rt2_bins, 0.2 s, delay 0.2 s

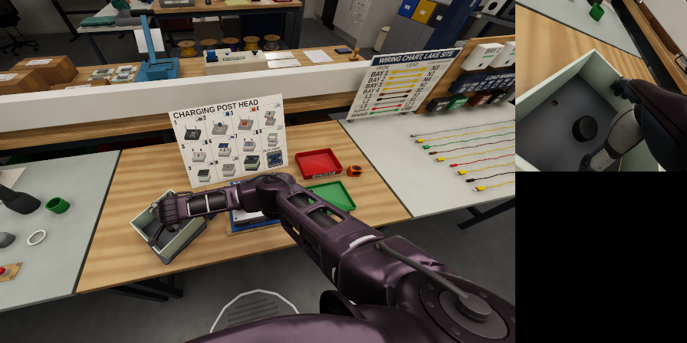R 441 217 43, 0 0 -100, 72 69 0, 81, tips 12 -27 92, 18 110 90, 4 108 93, -11 110 88, -26 104 71. Base. Head -13 52. Camera 125 -17 643, 61 -14 -78, -22 -98 0

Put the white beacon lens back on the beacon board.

0 128 121 162 128 128 118 0 128 127 127 128 128 128 128 129 127 128 128 128 128 128 128 128 128 128 128 128
